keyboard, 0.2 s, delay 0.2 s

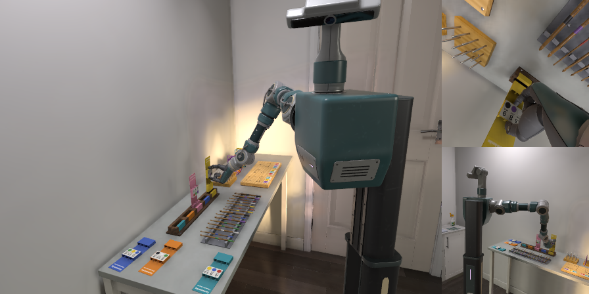R -77 490 1312, -91 1 42, 0 100 -1, 23, tips 15 20 124, 14 70 125, 7 44 66, -10 42 59, -21 40 54. Base. Camera 625, -1 26 97, 100 5 0

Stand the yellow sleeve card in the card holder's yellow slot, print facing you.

> f11 x15
